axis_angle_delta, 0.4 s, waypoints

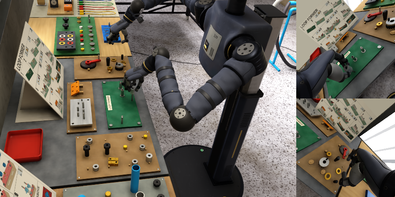R 472 -367 112, 0 0 -100, 99 16 0, 25, tips 16 19 107, 16 75 108, 6 44 74, -10 40 67, -21 39 59. L 449 -18 71, 1 -2 -100, -96 27 -2, 16, tips 15 -31 124, 24 -62 126, 7 -62 125, -10 -43 56, -22 -42 51. Base. Camera 685 1109 890, -21 -77 -60, -97 21 8

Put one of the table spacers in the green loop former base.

right position: 0.0 0.0 0.0; gripper: 2.5; thumb: 0.0 0.0 0.0; index: 0.0 0.0 0.0; middle: 0.0 0.0 0.0; ring: 0.0 0.0 0.1; little: 0.0 -0.1 0.1
left position: 0.0 0.0 -0.6; gripper: 0.2; thumb: 0.1 -1.3 -0.4; index: -0.1 0.6 -0.2; middle: 0.0 0.6 -0.2; ring: 0.0 0.0 0.0; little: 0.1 0.0 0.0
base: 0.0 0.0 0.0
